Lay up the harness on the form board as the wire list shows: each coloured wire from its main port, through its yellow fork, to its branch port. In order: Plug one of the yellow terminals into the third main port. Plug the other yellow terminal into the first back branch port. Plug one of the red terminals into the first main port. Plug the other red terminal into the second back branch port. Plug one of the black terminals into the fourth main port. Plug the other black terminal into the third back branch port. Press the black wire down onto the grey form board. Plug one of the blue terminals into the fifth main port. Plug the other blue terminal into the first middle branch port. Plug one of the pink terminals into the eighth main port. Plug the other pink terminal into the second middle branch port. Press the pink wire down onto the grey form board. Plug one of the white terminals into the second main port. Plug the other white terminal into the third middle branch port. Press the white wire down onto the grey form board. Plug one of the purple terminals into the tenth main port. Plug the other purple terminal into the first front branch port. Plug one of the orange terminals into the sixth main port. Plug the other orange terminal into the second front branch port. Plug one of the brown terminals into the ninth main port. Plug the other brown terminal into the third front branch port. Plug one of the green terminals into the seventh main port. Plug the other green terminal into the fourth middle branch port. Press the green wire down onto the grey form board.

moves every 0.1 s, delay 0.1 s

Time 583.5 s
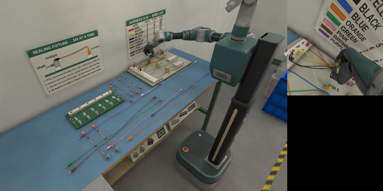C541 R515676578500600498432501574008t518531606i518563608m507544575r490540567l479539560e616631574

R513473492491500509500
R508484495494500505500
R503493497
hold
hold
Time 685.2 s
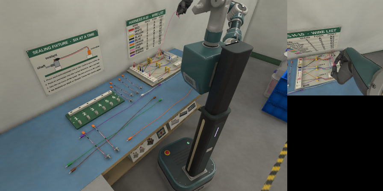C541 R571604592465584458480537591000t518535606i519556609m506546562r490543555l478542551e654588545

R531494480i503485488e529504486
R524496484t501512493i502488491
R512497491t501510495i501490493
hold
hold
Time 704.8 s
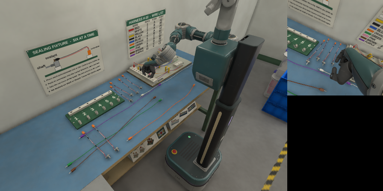C541 R507669491480596479432501573009t517530606i518564608m506544574r490540566l478540559e569618557

hold
R500512499
R501526499
R501541500
R501547500501500500500e500525496
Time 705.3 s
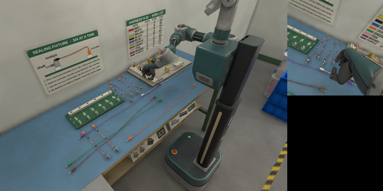C541 R507678491480596479432501573009t517530606i518564608m506544574r490540566l478540559e569624557

R501545500e500522496
R501535499501500500500e500516497
R501519500e501511498
R500506500
R500500499
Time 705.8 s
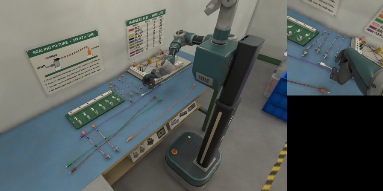C541 R508693492480596480432501573009t517530606i518564608m506544574r490540566l478540559e569631555

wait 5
R500499499
hold
hold
R500500499
hold
R497502494
R491505485
R485509475
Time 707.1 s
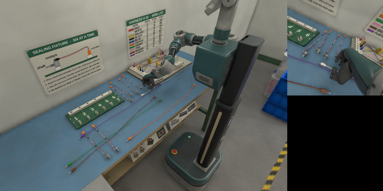C541 R506694490480596480432501573009t517530606i518564608m506544574r490540566l478540559e567632553

R480511469e485530472
R479513467500501500500e489541469
R481515469e494544468
R486516477e499538473
R493518488e506534483
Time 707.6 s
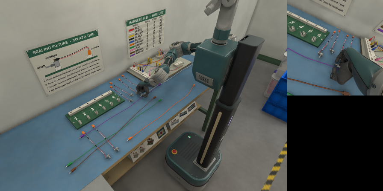C541 R496701475481596481432501573009t517530606i518564608m506544574r490540566l478540559e562649538

R498516496e510527492
R500511500e509519496
R503505498500500501500e507513497
R507502494e506512496
R511499490e505513494
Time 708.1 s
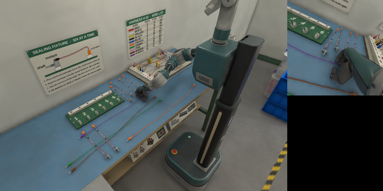C541 R497706474480596481432501573009t517530606i518564608m506544574r490540566l478540559e566659535

R512499489e505513493
R510494494e506512496
R506485504e509510502
R506481519498500502500t500501500i500499500e515506515
R508484534497500504500t501503499i501496499m500500498r500501498l501500499
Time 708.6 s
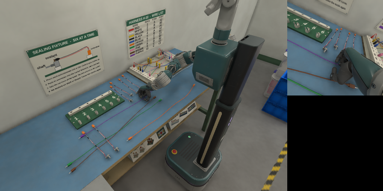C541 R501701474479596480432501573009t517530606i518564608m506544574r490540566l478540559e570665535

R511489542496501504500t500501500i500499500m499500500r500501500l501500500
R511491541496500504500t500503499i500497499m500500499r500500499
R509494529497500503500t500500501i500501501m500500501r500500501
R505497514m500500501
hold
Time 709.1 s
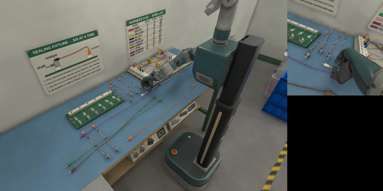C541 R505697490474593475432501574006t517532606i518562608m506543574r490540566l479540559e583664550

hold
hold
hold
hold
R495506493497500503500e501503498
R490513487494500507500e504509494
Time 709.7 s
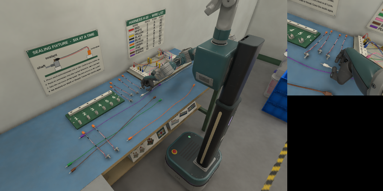C541 R504698489473592473432501574006t518532606i518563608m506543574r490540566l479540559e583664550

R487518485493501508500
R489519487494501507500
R493517491496500505500
R498514496
R500507499
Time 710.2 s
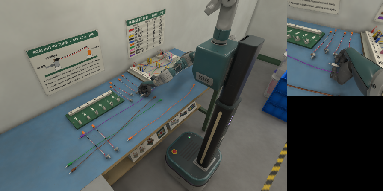C541 R499706484463587466433501574006t518532606i518562608m506543574r490540566l479540559e586670546

hold
R500503499i499500500
hold
hold
R500502500500501499500t500501501i500498500
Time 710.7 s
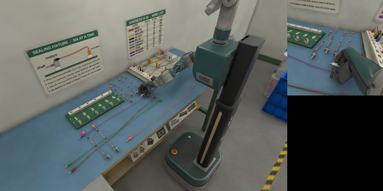C541 R499706484463586466432500574006t518532606i518563608m506543574r490540566l479540559e586670546

R500501500t500505500i501495500
R500501499500501499500
R500501499i501495500
Ri500495500
Rt500501498i500496498
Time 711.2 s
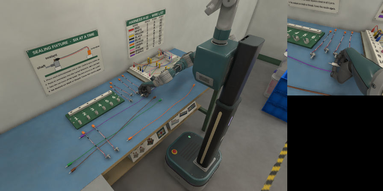C541 R499706484464587466433501574000t518535606i519558608m506543574r490540566l479540559e586671545

R501501499t501511494i502488493m500500498r500500498l500500498
Rt502520488i504481487m500500497r500500497
Rt503522486i505479485m500500497l500500497
Rm500500497r500500497
Rt503522485i505478484m500500497r500500497l501500498
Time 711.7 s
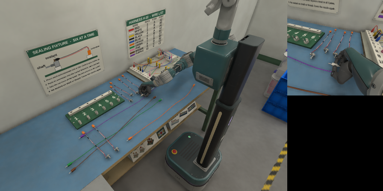C541 R499706484464587466433501575000t518536606i519557608m506543571r490540563l479540556e586671545

R500494499m500500497l501501498
R500482499m500500497r500500497l500501498e494492504
R499469501501499500500t503521486i505480485m500500497l500500498e490485507
R499461505502498499500t502517489i504483488m500500497r500501497l500500498e488480509
R498455513505495498500t501512493i503487492m500500497l500501498e488472515
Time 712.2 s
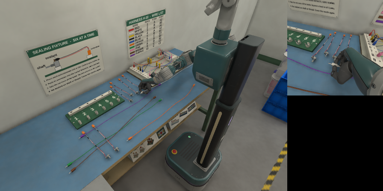C541 R499696485465587467432501574000t518536606i518556609m506544566r491540559l479540553e583666548

R496450523510490497500t501510494i502489493m500500497r499501497l500501498e490461523
R495447533514487495500t501512493i502488492m500501498r499501498e493452528
R495446537515485494500t501511494i502489493l500501499e497448528
R495451541517483494500m500501499r500502499e503448528
R494459545518481494500
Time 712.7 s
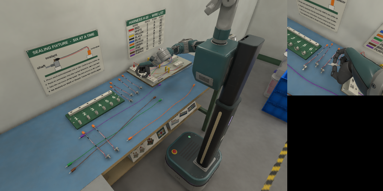C541 R497670502478596480417493556000t517536606i525555608m506545563r490542556l478542551e580643560

R494471548520480493500
R494482549520480493500
R495492549520480493500t504513492i496488492
R495500549520480494500t504515490i496486490
R495505549520480494500t505517489i499484488
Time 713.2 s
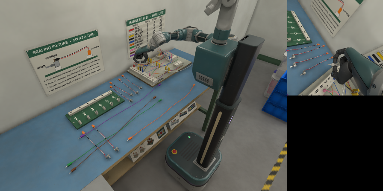C541 R496662528493599508403492521000t517536606i521556608m506545562r490543555l478542551e588627570

R494508549520480493500t504519488i502482487
R495508547520481493500t504522486i503480485e512486507
R495507543518482494500t503523484i505480484e509488505
R497505531514487496500e507491504
R499503515507493498500e504498502
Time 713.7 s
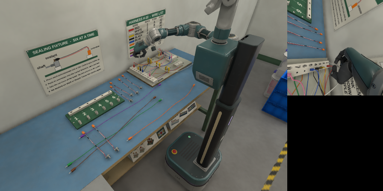C541 R494666552497593536401502488000t519536606i519556608m506545562r490543555l478542551e593621573

hold
Rt502519488i504483488
Rt502515491i503486491m500501499r500501499l500500499
Rt501510494i502490494
hold
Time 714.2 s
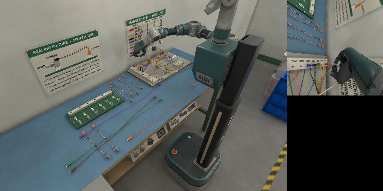C541 R494666553497593537401502486000t519536606i519556608m506546561r490544555l478542550e594621573

Rm500500501r499500500
R499500499501500500500
R498504500505495503500
R496509502511489508500
R495512504515486511500
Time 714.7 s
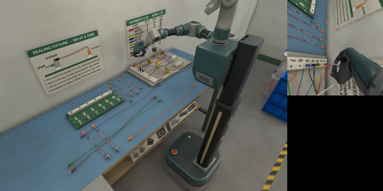C541 R493668554490590543402499480000t519536606i519556608m506546562r489544555l478542550e595622573

R494513504516485511500
R494514505516485511500
R494513504516485511500
R495513505516485511500t501512494r500500501l501500501
R495513505516485511500t501511494
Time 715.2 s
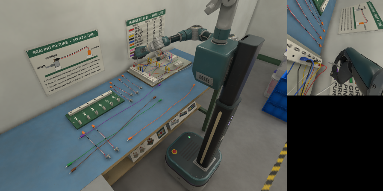C541 R489673558462570560412491454000t519536606i519556608m506546562r489544555l478542550e602630575

R495514505515485511500t501512494
R494514505515485511500t501512493i502489493
R496510503511489508500t501511494i502490494
Rt500513493i501487492
Rt500511494i499489493
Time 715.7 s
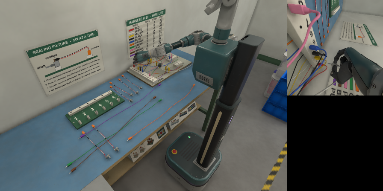C541 R486678561440551562425491435000t518536606i520556608m506546562r490544556l478542551e607639574

hold
hold
hold
hold
hold
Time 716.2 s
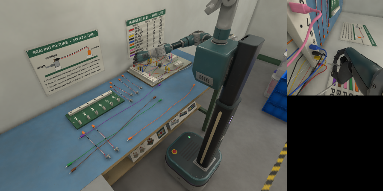C541 R486678561440551562424491435000t517536606i523555608m506546562r490544556l478542551e607639574

hold
R499509499499500501500
R499518499498500502500
R499525499498500502500t502512494i499488493e501521494
R499523499498500502500t501511495i498489494
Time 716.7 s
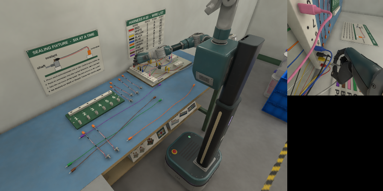C541 R485684561439551561425488435000t517536606i521555608m506546562r490544556l478542551e608644573

R499519499t502511495
R500511499i501489493
R500504499
hold
Rt503513493i496489493
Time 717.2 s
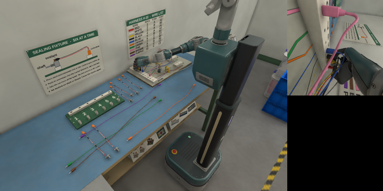C541 R485689561439551560425486436000t516536607i525554608m506546562r490544556l478542551e608649571

Rt503516491i496487492
Rt504518489i498484489
Rt503514493i502486491r500500499
R500502499t503513494i502487492
R500505499
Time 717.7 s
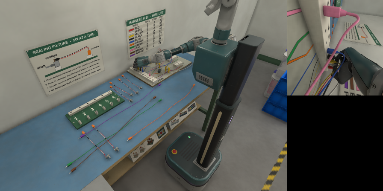C541 R485690561439551561425486436000t516536607i520556610m506546562r490543555l478542551e608649571

R501508498t503513493i502486491
R500508498t503516491i501484489
R500510499499501499500t504518489i503482487
R500510499t505520487i505480485
R500510499t506522485i505478483
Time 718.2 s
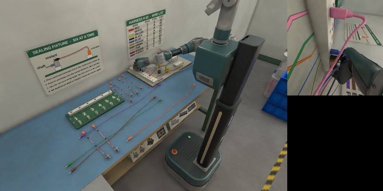C541 R485692561439552561424486436000t515536606i518556610m506546562r490543555l478542551e608651570

Rt506524484i506476481
hold
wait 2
R499504498
R499499497
hold
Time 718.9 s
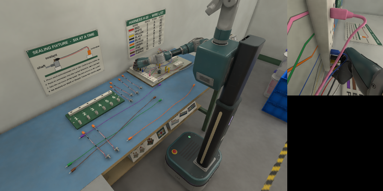C541 R485692561440552560424486436000t514536606i518556610m506545562r490543555l478542551e608650570

R499499497
hold
hold
R500499499501499501500
R502499501501499502500
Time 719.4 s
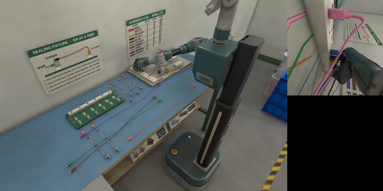C541 R485692560440552560424486436000t515536607i518556610m506546562r490543555l478542551e608650570

hold
Rt506523485i505478482
Rt505519488i504481486m500500499l500500499
Rt504515492i503485490r500501499
Rt504513493i503487491r500500499
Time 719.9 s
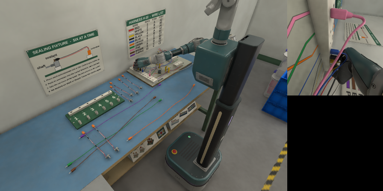C541 R486692561438551560425486435000t515536607i519556610m506546561r490544555l478542550e609651570

hold
Rm500500501r500500501l500500501
hold
Rt503515491i503484489r500500501
R501502499t503513493i503486491l501500500
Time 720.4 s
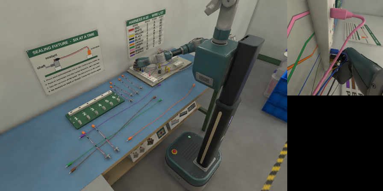C541 R486692561439551560425486436000t516536607i518556610m506545562r490544556l477542551e609651570

R501507499501501499500t503515492i503485490
R502510499t503518490i503483488
R502510499t504520488i504480486
Rt504521486i504478483
R500508501t505523484i505476481
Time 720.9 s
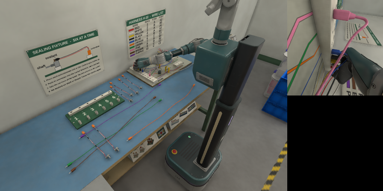C541 R486692561439551561424486436000t515537607i518556610m506545562r490543556l478542551e609652570

R499507502t506524483i506476480
R498507501500500499500
R497507500
R497507499
R498507498
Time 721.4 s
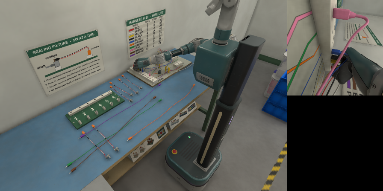C541 R486693561439551561425486436000t515537606i518556610m506545562r490543556l478542551e608652570

R499507497
R500507497
R502507497
R502507498
R501507499
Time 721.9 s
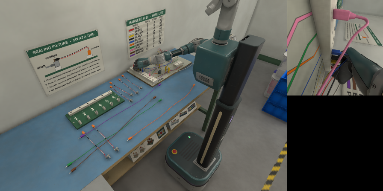C541 R486693561439551561424486436000t515537606i518556610m506545562r490543556l478542551e609652570

R500508500
hold
hold
R501507498
R503507497
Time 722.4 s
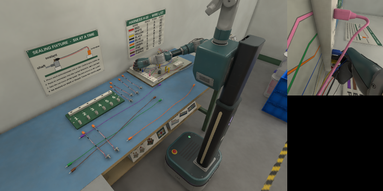C541 R486693561439551561425486436000t515537606i518556610m506545562r490543556l478542551e609652570

hold
R503506497
R503506499
R502506501
R501506502
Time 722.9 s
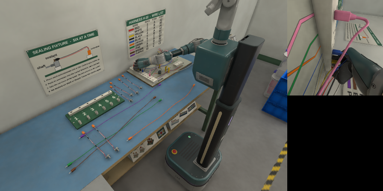C541 R486693561439551560425486436000t515537607i518557610m506545562r490543556l478542551e609652570

R499506502
R497506501
R496506500
R497506498
R497506497
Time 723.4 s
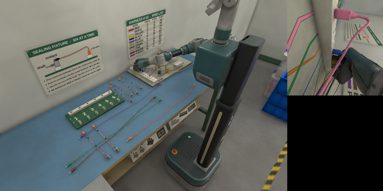C541 R486693561439551561425486436000t515537606i518556610m506545562r490543556l478542551e609652570

R499506496
R501506496
R501506498
R501506499
hold
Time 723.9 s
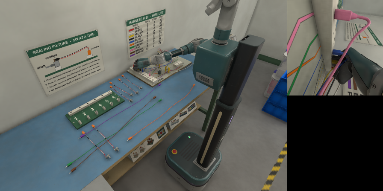C541 R486693561439551560425486436000t515537606i518556610m506545562r490543556l478542551e609652570

hold
R500502498
R499498498
hold
R499497497501500500500
hold
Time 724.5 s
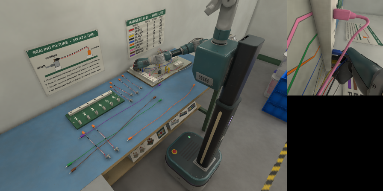C541 R486693561440552561424487436000t515536607i519556610m506545562r490543556l478542551e609651570

hold
hold
R501499499
R502499500500500501500
hold
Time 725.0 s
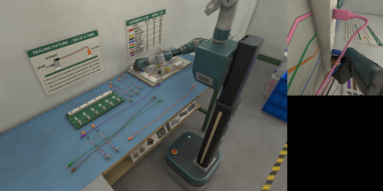C541 R486693561439551561425487436000t516537607i519556610m506545562r490543556l478542551e609651570

Rt504522485i505478483
Rt504520488i505480485
Rt504522486i505478483
Rt504520488i505480485
Rt503517489i504481487
Rt503515491i504483489
Rt503513492i503485490m500500501l500500501
